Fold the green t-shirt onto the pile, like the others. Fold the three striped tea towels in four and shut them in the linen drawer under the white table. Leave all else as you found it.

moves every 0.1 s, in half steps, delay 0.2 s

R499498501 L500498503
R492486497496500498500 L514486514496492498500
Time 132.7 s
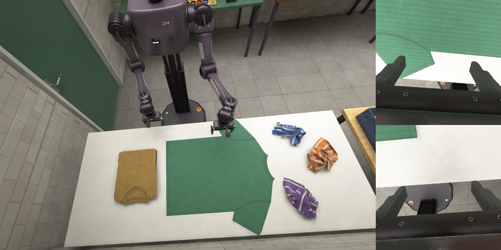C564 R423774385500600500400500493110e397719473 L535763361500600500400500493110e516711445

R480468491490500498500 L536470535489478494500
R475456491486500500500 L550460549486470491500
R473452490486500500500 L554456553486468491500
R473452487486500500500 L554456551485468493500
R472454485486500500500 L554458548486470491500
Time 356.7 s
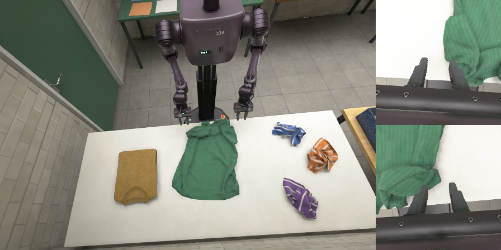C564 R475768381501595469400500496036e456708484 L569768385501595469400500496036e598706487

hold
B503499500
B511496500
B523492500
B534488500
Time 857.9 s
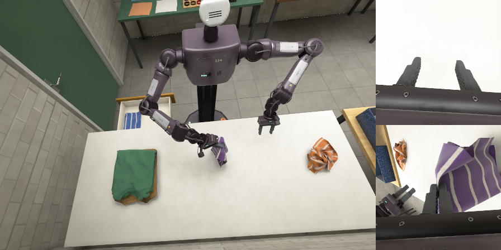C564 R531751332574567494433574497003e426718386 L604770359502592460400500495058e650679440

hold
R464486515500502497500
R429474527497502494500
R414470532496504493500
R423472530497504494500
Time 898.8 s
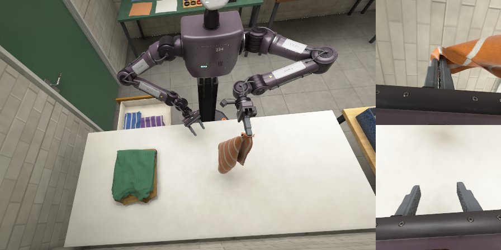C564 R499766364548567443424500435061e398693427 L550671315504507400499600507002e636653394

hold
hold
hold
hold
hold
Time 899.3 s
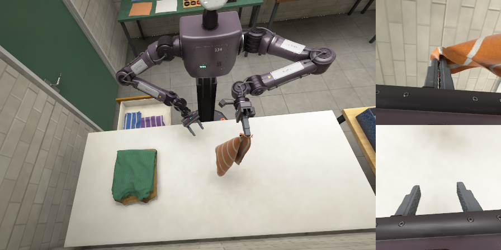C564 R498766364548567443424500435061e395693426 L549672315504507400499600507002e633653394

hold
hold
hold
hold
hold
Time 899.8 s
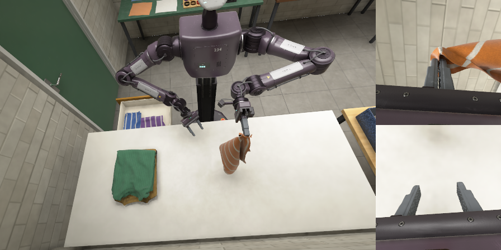C564 R498766364548567443424500435061e395693427 L549672315504507400499600507002e632653394

hold
hold
hold
hold
hold
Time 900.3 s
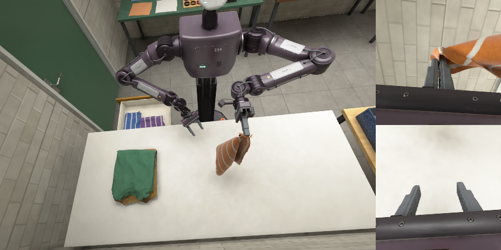C564 R498766364548567443424500435061e395693426 L549672315504507400499600507002e632653394

hold
hold
hold
hold
hold
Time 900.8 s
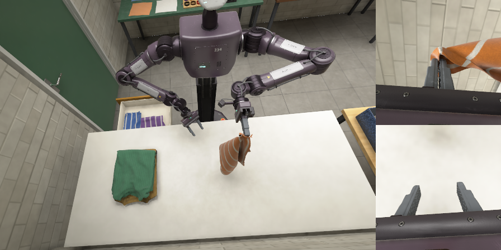C564 R498766364548567443424500435061e395693426 L549672315504507400499600507002e632653394

hold
hold
hold
hold
hold
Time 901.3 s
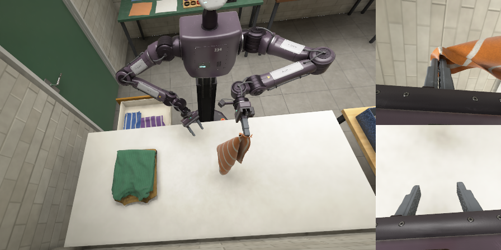C564 R498766364548567443424500435061e395693426 L549672315504507400499600507002e632653394

hold
hold
hold
hold
hold
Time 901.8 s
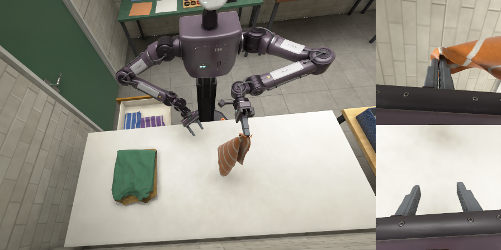C564 R498766364548567443424500435061e395693426 L549672315504507400499600507002e633653394

hold
hold
hold
hold
hold
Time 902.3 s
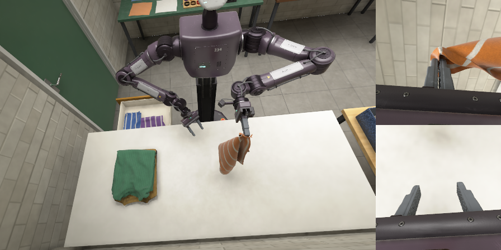C564 R498766364548567443424500435061e395693426 L549672315504507400499600507002e633653394

hold
hold
hold
hold
hold
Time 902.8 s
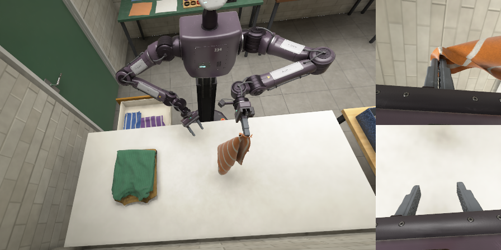C564 R498766364548567443424500435061e395693426 L549672315504507400499600507002e632653394

hold
hold
hold
hold
hold
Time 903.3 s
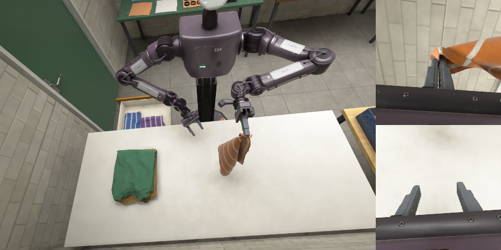C564 R498766364548567443424500435061e395693426 L549672315504507400499600507002e632653394

hold
hold
hold
hold
hold
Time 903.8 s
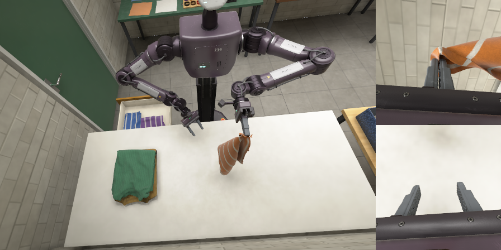C564 R498766364548567443424500435061e395693426 L549672315504507400499600507002e632653394

hold
hold
hold
hold
hold
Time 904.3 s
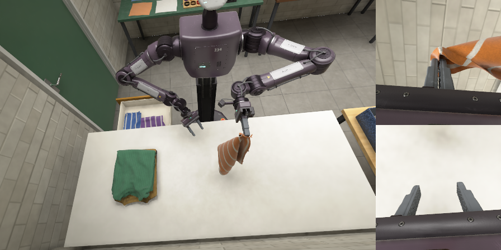C564 R498766364548567443424500435061e395693426 L549672315504507400499600507002e632653394

hold
hold
hold
hold
L500498503500500514500
L503498503499498528500
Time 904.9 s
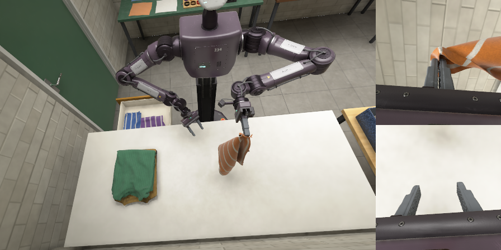C564 R498766364548567443424500435061e395693426 L549672315504507400499600507002e632653394

L503498503498498532500
L503498503496498534500
L503496503496498534500
L501498504499498534500
L501498504499498534500
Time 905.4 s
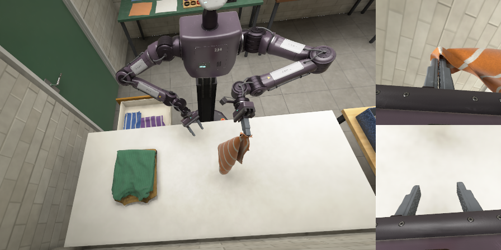C564 R498766364548567443424500435061e395693426 L549672315504507400476597506002e633652394

L503498503498498532500
L501496501498498532500
L501498501499498534500
L503500503499496534500
L503500503498496532500
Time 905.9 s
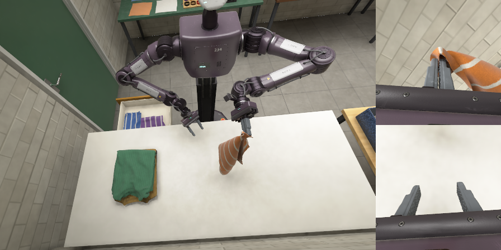C564 R498766364548567443424500435061e395693426 L549671315503507400443582504002e633653394

L503498503496498534500
L503496503496498534500
L503498503499498534500
L503498503499498534500
L503500503498498532500
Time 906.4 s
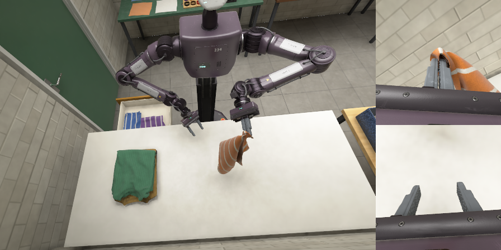C564 R498766364548567443424500435061e395693426 L550671315504507400420560501002e632652394

L503498503498498532500
L501498504499498534500
L501498504499498534500
L503498503498498532500
L503500503496496534500
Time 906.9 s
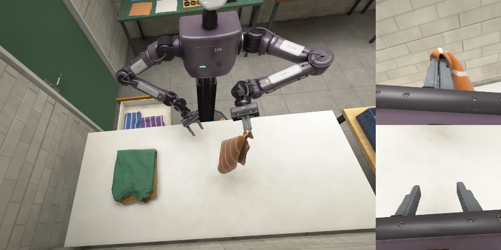C564 R498766364548567443424500435061e395693426 L550671315503507400405531499002e632655394

L503498503496496534500
L500498503499498534500
L503500503499498534500
L504498504498498532500
L503498503498498532500
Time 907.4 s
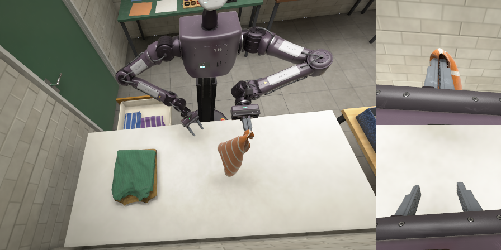C564 R498766364548567443424500435061e395693426 L551671315504507400400502496002e631655392

L501500504499498534500
L500498503496498534500
L501498501496496534500
L503498503499496534500
L501500504499498534500
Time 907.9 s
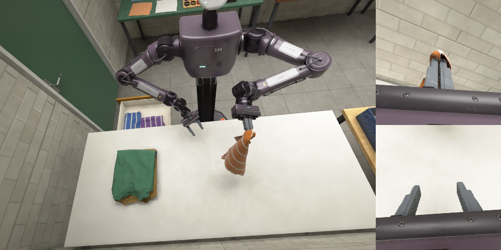C564 R498766364548567443424500435061e395693426 L552671315504506400406466495002e631657391

L503498506498498532500
L501498504498498532500
L501500504498498532500
L501500504498498532500
L501498504498498532500
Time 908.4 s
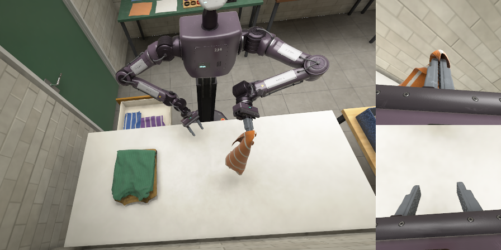C564 R498766364548567443424500435061e395693426 L552671315504507400422438493002e630660390

L503500503499498531500
L503500503499498531500
L503498506498496532500
L503498506498496532500
L501498504498498532500
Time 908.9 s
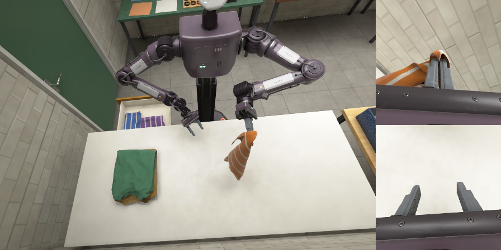C564 R498766364548567443424500435061e395693427 L553671314504508400445417492002e629667391

L501500504498498532500
L501500504498498532500
L501498504498498532500e499518499
L501498504498498532500
L501498504498498532500
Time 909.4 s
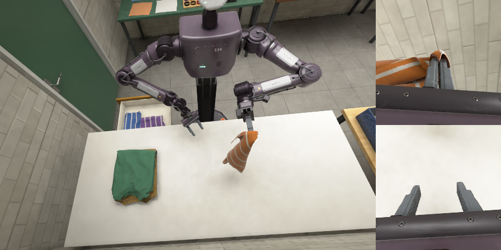C564 R498766364548567443424500435061e395693427 L553671315504507400474404492002e628672390

L503500506498498530500
L500500506498498518500
hold
hold
hold
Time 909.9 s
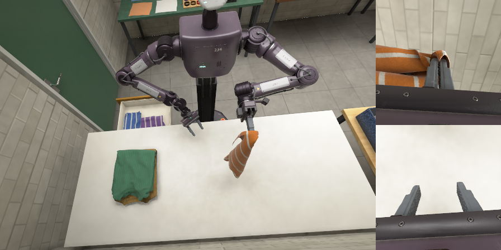C564 R498766364548567443424500435061e395693426 L554671315504507400497400493002e627676391

hold
hold
L498498507
hold
L498500507
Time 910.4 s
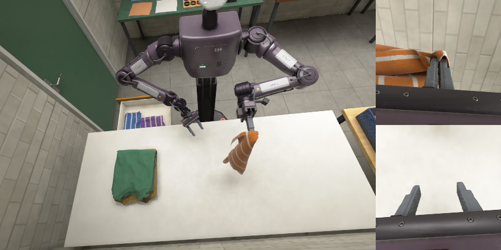C564 R498766364548567443424500435061e395693426 L554671315504507400497400493002e627676390

L500500506
hold
hold
hold
hold
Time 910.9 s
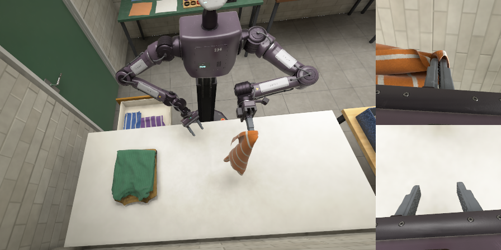C564 R498766364548567443424500435061e395693426 L554671315504507400497400493002e627675390

hold
hold
hold
hold
hold
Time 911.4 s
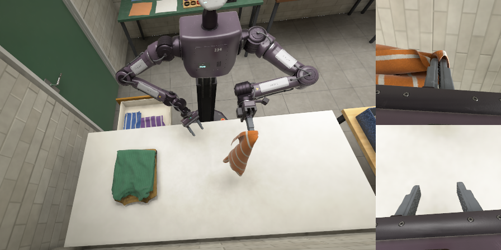C564 R498766364548567443424500435061e395693426 L554671315504507400497400493002e627675390

hold
hold
hold
hold
hold
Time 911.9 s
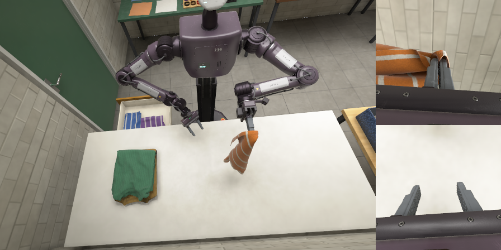C564 R498766364548567443424500435061e395693426 L554671315504507400497400493002e627675390

hold
hold
hold
hold
hold
